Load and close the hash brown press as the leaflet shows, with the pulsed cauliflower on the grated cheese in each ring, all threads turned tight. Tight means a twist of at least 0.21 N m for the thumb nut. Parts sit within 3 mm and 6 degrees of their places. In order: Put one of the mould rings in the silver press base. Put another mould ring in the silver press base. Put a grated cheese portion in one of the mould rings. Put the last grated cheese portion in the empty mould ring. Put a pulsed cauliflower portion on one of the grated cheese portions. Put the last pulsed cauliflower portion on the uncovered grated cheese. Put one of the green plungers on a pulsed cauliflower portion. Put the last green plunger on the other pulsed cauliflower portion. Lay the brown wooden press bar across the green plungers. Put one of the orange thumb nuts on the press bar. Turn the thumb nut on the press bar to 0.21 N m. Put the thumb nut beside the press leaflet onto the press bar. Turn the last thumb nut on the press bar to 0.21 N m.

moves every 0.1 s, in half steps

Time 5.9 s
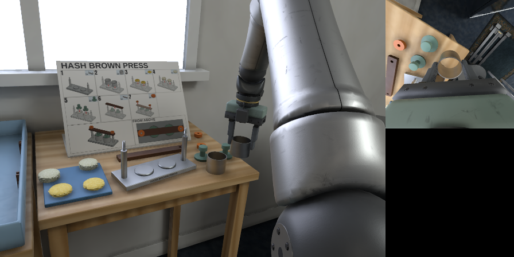C521 R544587448500600500589500454058e535485371

R494468465500502500500
R472472446500508500500
R449472433500514500500
R427478435500518500500
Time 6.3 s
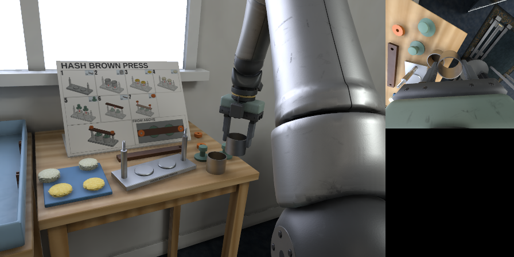C521 R536582436500600501585501447058e531475361

R413488447498520499500
R406496460498520499500
R400502471500522500500
R399508483500522500500
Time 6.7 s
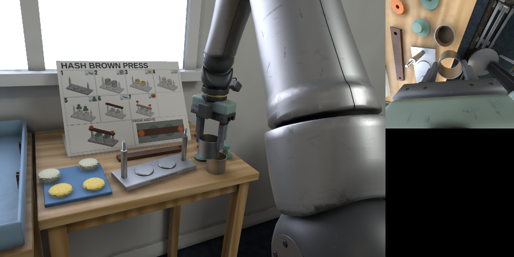C521 R515581427500600500575500434058e521471354

R398512493500520500500
R402518509499520502500
R407522525499520502500
R430524540500514500500
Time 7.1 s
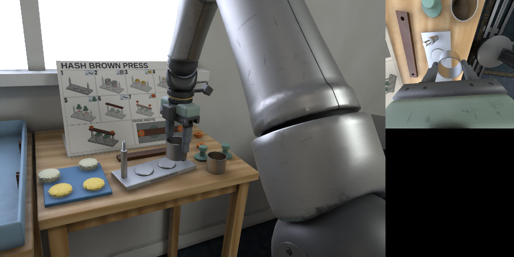C521 R494585430500600500564500423058e510475356

R454522545500508500500
R477518535
R493516517
R500508506
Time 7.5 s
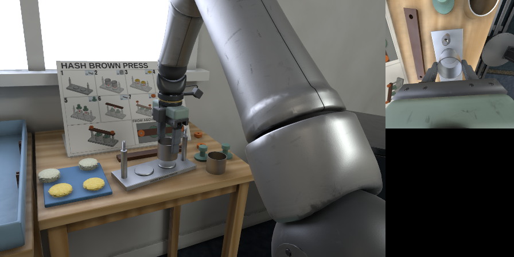C521 R490589436500600500563500422058e506482362

hold
hold
hold
hold
R500512500
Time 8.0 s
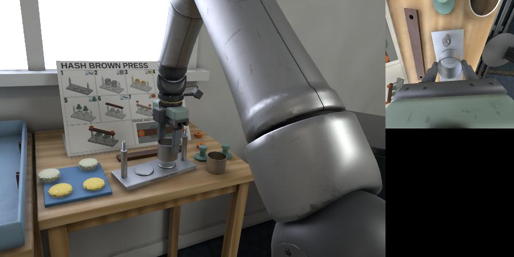C521 R490590437500600500563500422058e506483362

R499526502
R499530502
R502526501
R501516498
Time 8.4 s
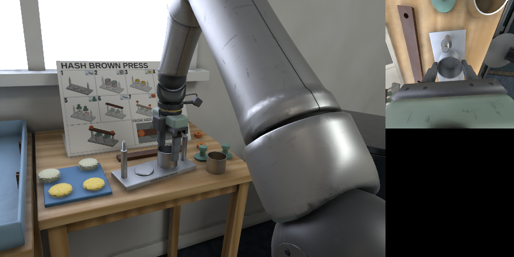C521 R490596437500600500563500422058e505485364

hold
R500500500
hold
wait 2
R500500500500500500515
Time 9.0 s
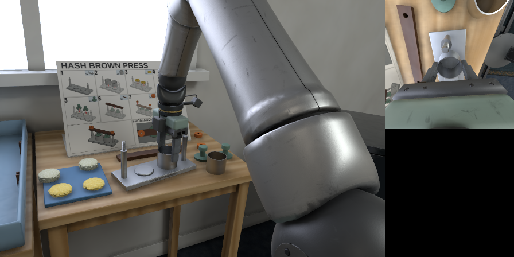C521 R490596437500600500563500422058e505486364

hold
hold
hold
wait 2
R500480500
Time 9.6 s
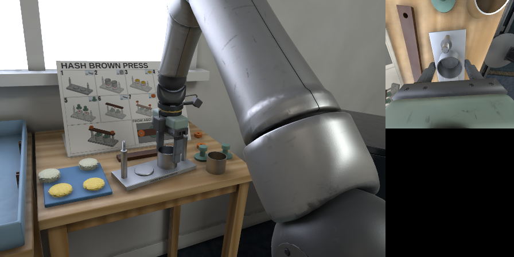C521 R490596437500600500563500422073e505486364

R502456501
R510430501
R524418503
R547422503
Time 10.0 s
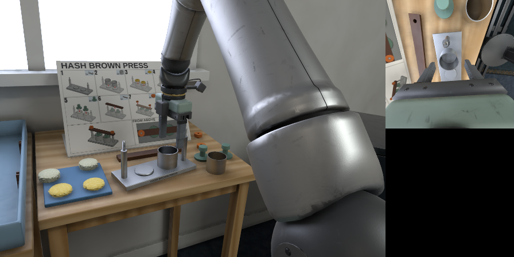C521 R492582437500600500563500422073e508480360

R567436507500500500503
R583456510
R593476511
R595504509
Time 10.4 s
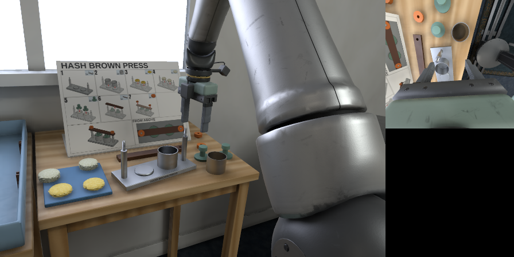C521 R507572439500600500563500422076e516475358

R589526509501502498500
R569548508
R544564505500500500500
R522558502e516520523
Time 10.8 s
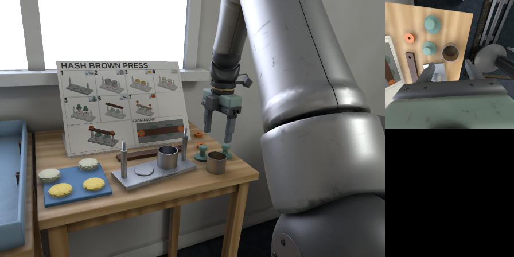C521 R525581441500600500562500422076e522478362

R508538500
R502518501
hold
hold
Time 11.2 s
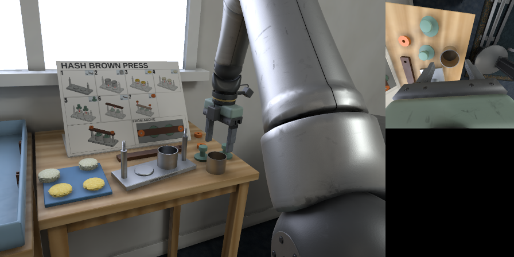C521 R526587441500600500562500422076e523480364

hold
R500516500
R500532500
R500546500
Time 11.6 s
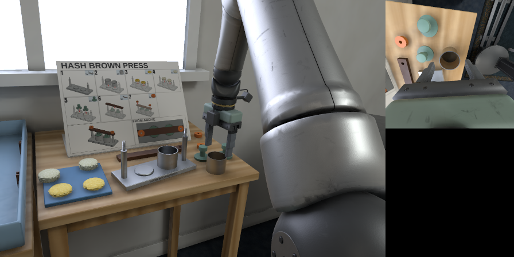C521 R526591441500600500562500422076e523481366

R500550500
R500544500
R500528500
R500514500
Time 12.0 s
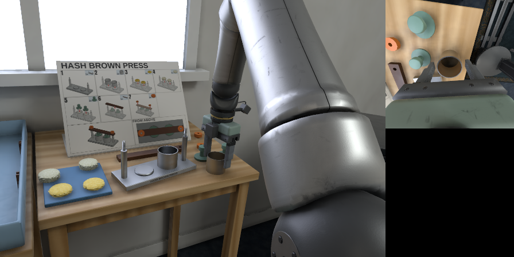C521 R526600441500600500562500422076e523485369

R500504500
hold
R500498500500500500460
R500500500500500500460
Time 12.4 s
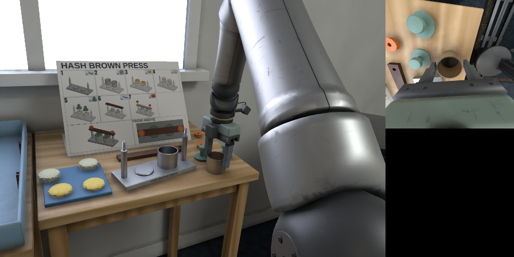C521 R526600441500600500562500422058e523486370

R500500500500500500460
R500500500500500500490
R500500500500500500490
R500500500500500500490
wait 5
R499486496
R496472486
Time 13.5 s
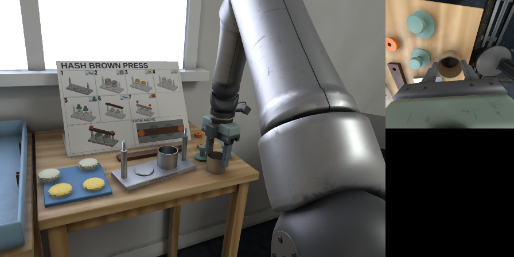C521 R526599441500600500562500422058e523485369

R481456473
R463446464
R443444458
R428450460
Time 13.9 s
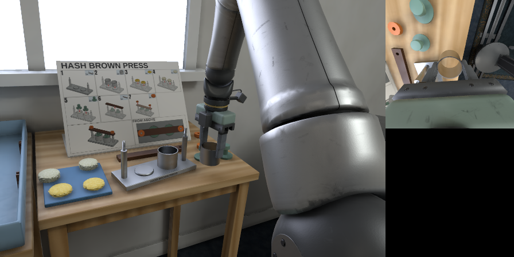C521 R518588433500600501562501422058e519476360

R416458465
R411464468
R408472471
R405478474
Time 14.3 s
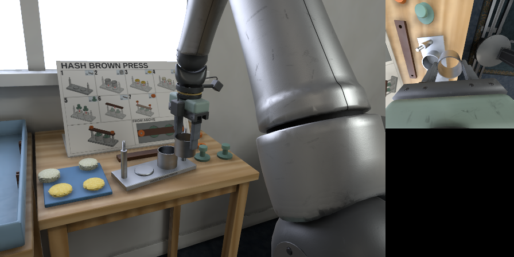C521 R499580426500600500562500422058e512471351

R404492480
R405506489
R418530501
R439548509
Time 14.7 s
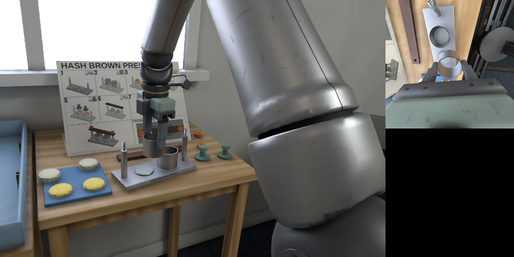C521 R479582423500600500562500422058e503474351

R466546511
R487534509
R499518504
hold
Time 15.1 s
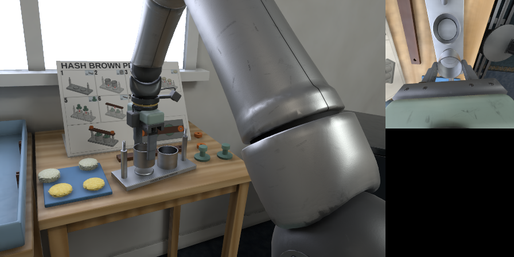C521 R475590425500600500562500422058e500479355

R502498501
hold
hold
hold
R500512500
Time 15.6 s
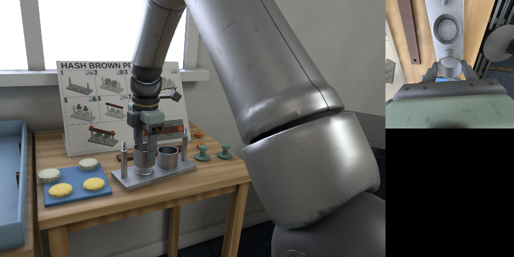C521 R475589425500600500562500422058e500479355

R500526500
R500532500
R501526498
R500514500
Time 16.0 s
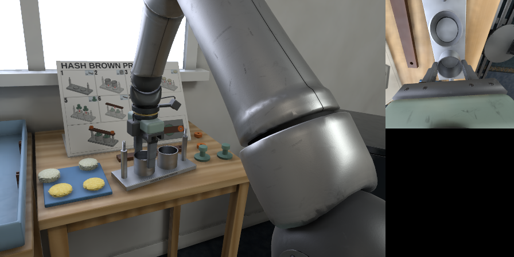C521 R475596425500600500562500422058e499482357

hold
hold
hold
R501500498500500500515
hold
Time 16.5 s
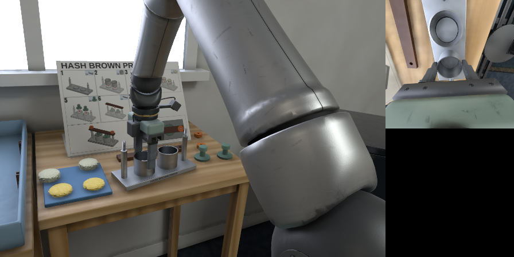C521 R475596425500600500562500422072e498482357

hold
hold
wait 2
R493486496
R482470489500500500497
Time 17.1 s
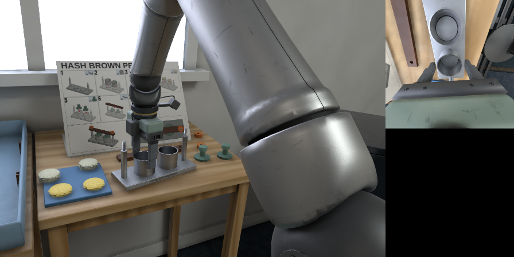C521 R474595425500600500562500422073e498481356

R458466471
R434474456500500500496
R418484447
R416492446500500500497
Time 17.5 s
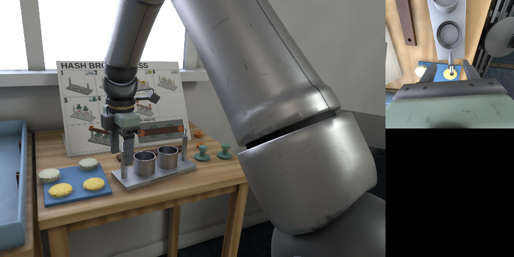C521 R459589414500600500562500422063e494478349

R422504448
R432514453
R457522471
R479526487
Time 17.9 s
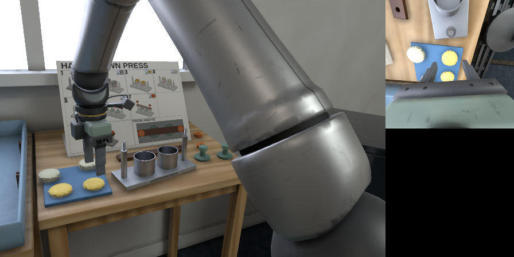C521 R447592406500600500562500422063e487479345

R493518496
hold
hold
hold
R502520501
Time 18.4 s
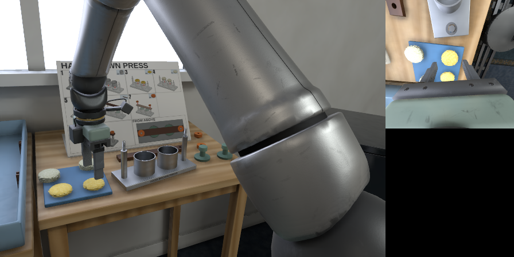C521 R446594405500600500562500422063e486480345

R500538500
R499542502
R500534500
R500520500
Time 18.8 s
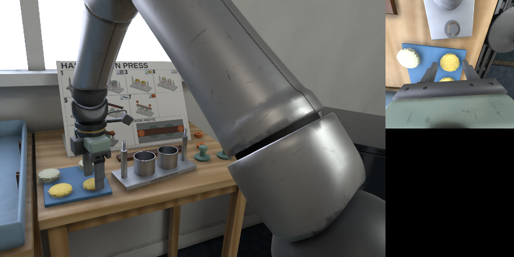C521 R446602406500600500562500422063e484484348

hold
hold
R500500500498500499497
R500500500498500499496
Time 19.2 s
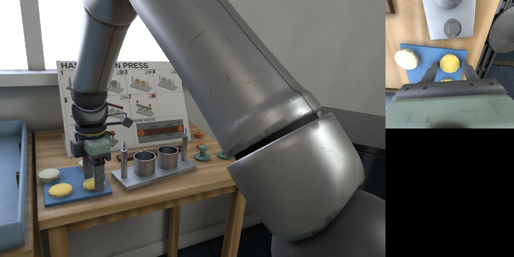C521 R446603406500600500562500422060e483485348

hold
R500500500502500501497
hold
R500498500500500500497
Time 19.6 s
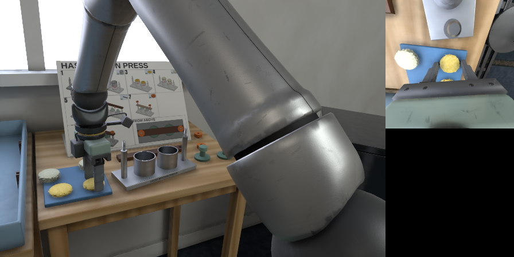C521 R446603406500600500562500422056e483484348

hold
R500500500500500500497
hold
R500500500500500500497
hold
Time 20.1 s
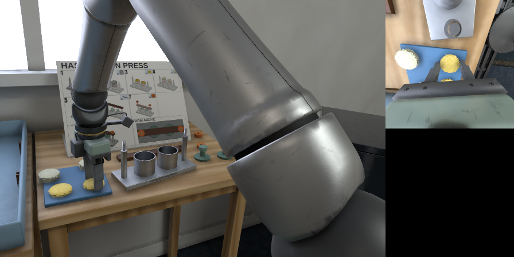C521 R446603406500600500562500422048e483484348

hold
R500500500500500500496
R500500500500500500509
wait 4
R500480500
R500454500
R500428500
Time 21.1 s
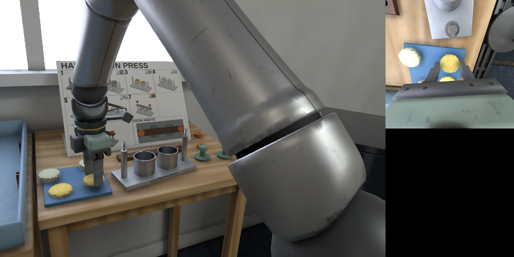C521 R446598406500600500562500422049e485482347

R501412502
R510404507
R521406514
R538416526
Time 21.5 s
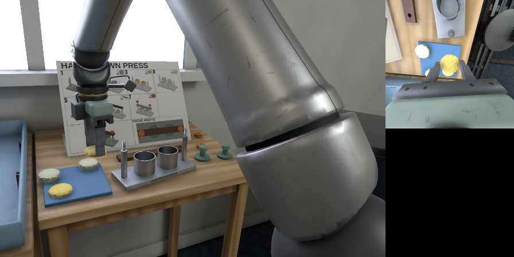C521 R449578407500600500562500422049e491474341

R554432537
R568460545
R575488549
R575518551
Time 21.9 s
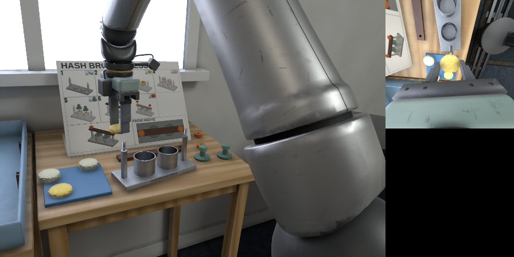C521 R463568417500600500562500422049e498471343

R568544547
R551564534
R533570522
R516558511
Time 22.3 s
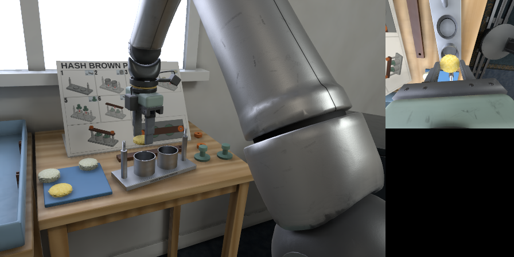C521 R474580425500600500562500422049e500476351

R505540504e501514519
R500520500
hold
hold
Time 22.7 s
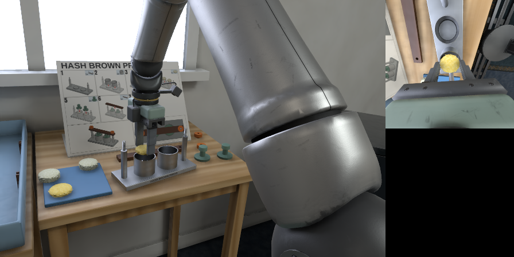C521 R475586425500600500562500422049e500478354

hold
R500508500
R500516500
R500520500
R501516498
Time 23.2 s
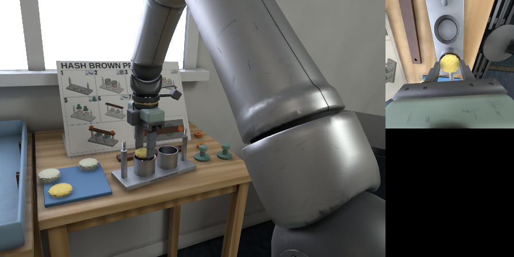C521 R475589425500600500562500422049e500479355

hold
R500502500
hold
hold
R500500500500500500513
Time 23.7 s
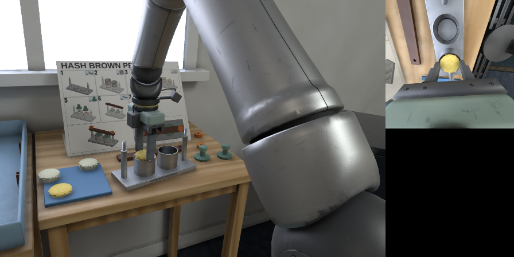C521 R475590425500600500562500422049e499479355

hold
hold
hold
hold
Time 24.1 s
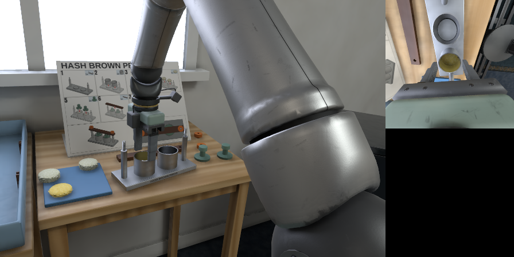C521 R475590425500600500562500422062e499479355

hold
hold
R495488496
R484476491500502500500
R461476476500506500500
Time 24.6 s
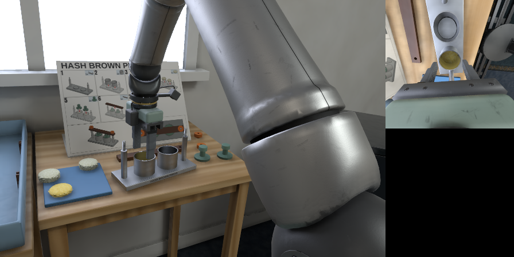C521 R473587424500600500562500421062e499478353

R438486461500512500500
R422494452500520500500
R417498451500524500500
R415502448498526499500
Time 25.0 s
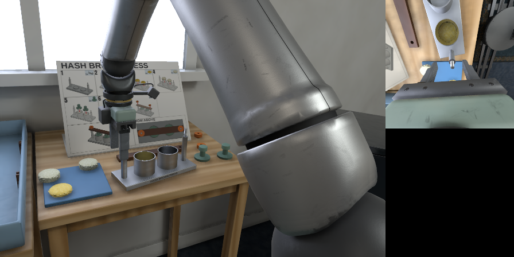C521 R458585414500600500550500414062e492477347

R415508448498528499500
R415512448500526500500
R418514451500524500500
R424518455500522500500
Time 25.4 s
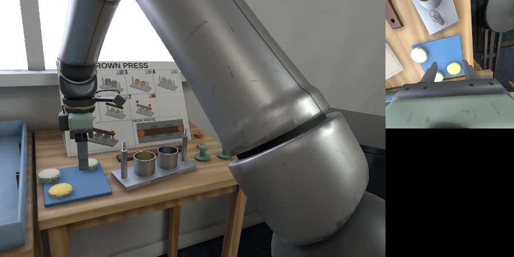C521 R439587403500600500532500405062e482480340

R437524461500516500500
R459526476
R482526489500502500500
R494516498
